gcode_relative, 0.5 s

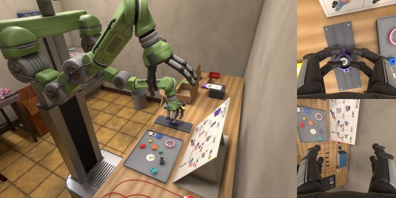R 694 -93 486, 41 11 -90, 90 8 42, 126, tips 18 -74 147, 18 74 147, -18 74 147, -18 -74 147. L 608 248 49, 26 -6 -96, -21 -98 0, 18, tips 18 17 131, 18 -17 131, -18 -17 130, -18 17 131. Base. Camera 866 -565 748, -41 74 -53, 89 46 -5

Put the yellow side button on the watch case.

T2 G91 G1 X7.5 Y-41.1 Z1.0 A-0.9 B-2.0 C-38.3 S16.3
T2 M100 (ring) 0.0 -1.4 -0.3
